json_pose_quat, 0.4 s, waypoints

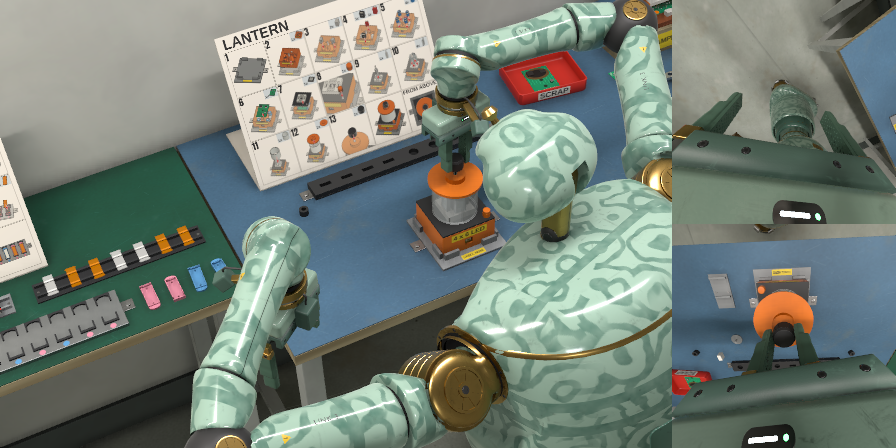R 475 -191 179, 0 1 -100, 14 99 1, 29. L 350 299 217, 0 0 -100, 32 -95 0, 110. Base. Camera -481 890 1471, 54 -46 -71, -69 -72 -7
{"right": {"position": [0.475, -0.191, 0.179], "rotation": [0.001, 0.071, 0.997, 0.005], "gripper": 0.029}, "left": {"position": [0.350, 0.299, 0.217], "rotation": [0.001, 0.986, 0.164, 0.000], "gripper": 0.110}, "base": [0.000, 0.000, 0.000]}

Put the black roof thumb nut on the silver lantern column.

{"right": {"position": [0.473, -0.192, 0.177], "gripper": 0.026}, "left": {"position": [0.351, 0.298, 0.217]}}
